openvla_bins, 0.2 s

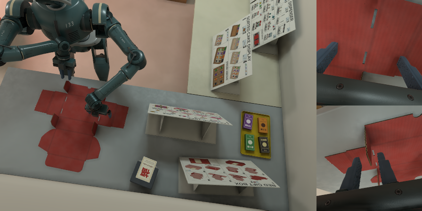R -531 -165 1320, -16 74 65, 98 20 2, 30. L -338 48 1325, -8 34 94, 98 21 0, 110. Base. Camera 1313, 8 -35 -93

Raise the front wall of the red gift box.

128 128 128 128 128 128 70 127 132 139 128 128 128 255 128 128 128
